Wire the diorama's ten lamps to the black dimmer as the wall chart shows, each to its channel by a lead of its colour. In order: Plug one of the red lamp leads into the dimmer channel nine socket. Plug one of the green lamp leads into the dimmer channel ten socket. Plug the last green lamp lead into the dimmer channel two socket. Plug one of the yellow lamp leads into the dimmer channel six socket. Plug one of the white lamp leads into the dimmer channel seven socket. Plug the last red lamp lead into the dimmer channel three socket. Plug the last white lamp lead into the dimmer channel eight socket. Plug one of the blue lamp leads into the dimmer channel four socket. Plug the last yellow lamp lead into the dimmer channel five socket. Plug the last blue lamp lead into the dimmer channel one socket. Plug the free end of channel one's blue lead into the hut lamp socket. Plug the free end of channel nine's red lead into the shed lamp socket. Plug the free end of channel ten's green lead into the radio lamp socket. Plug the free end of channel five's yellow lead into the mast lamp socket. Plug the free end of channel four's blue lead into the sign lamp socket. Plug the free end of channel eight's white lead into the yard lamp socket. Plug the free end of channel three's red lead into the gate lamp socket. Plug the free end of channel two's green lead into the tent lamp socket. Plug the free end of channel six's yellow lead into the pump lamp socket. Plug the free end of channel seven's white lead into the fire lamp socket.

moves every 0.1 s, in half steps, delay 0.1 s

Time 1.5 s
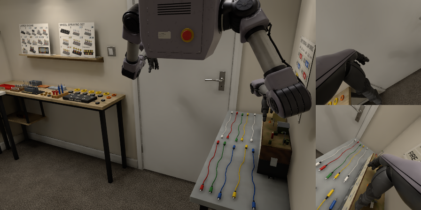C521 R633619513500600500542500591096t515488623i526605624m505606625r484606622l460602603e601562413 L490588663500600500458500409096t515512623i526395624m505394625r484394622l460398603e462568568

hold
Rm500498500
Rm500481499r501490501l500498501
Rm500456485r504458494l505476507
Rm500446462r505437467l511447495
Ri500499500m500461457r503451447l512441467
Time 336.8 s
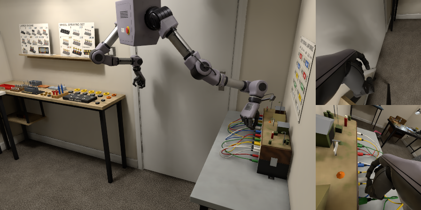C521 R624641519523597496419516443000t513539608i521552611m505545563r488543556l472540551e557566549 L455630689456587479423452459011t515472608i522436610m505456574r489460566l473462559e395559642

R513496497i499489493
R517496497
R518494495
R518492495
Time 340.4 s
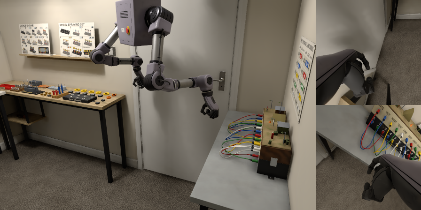C521 R569642566461591512581540457014t515526609i523567610m505543574r489540566l473537559e493578537 L456630689456587479423452459011t515472608i522436610m505456574r489460566l473462559e395559642

R369494513508444520500
R381492506508456520500
R411492503507472517500
R445494502505484513500
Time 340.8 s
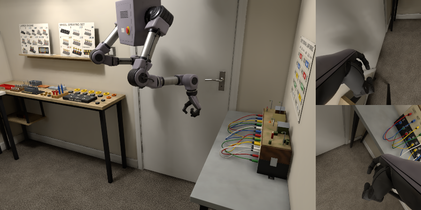C521 R541641568448585497585552494014t515526609i523567610m505543574r489540566l473537559e473572538 L455630689456587479423451459011t515472608i522436610m505456574r489460566l473462559e395559642

R475498501
hold
hold
hold
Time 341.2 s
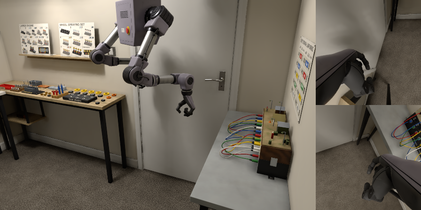C521 R534640569443582495582557501014t515526609i523567610m505543574r489540566l473537559e468569538 L456630689456587479423452459011t515472608i522436610m505456574r489460566l473462559e395559642

hold
hold
hold
hold
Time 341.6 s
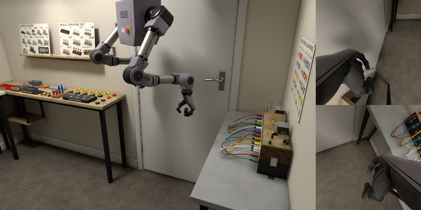C521 R534640569443582495582557501014t515526609i523567610m505543574r489540566l473537559e468569538 L455630689456588479423452459011t515472608i522436610m505456574r489460566l473462559e395559642

hold
hold
hold
hold
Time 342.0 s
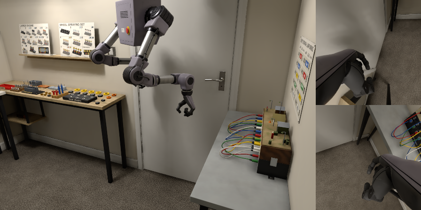C521 R534640569443582495582557501014t515526609i523567610m505543574r489540566l473537559e468570538 L455630689456587479423452459011t515472608i522436610m505456574r489460566l473462559e395559642

done
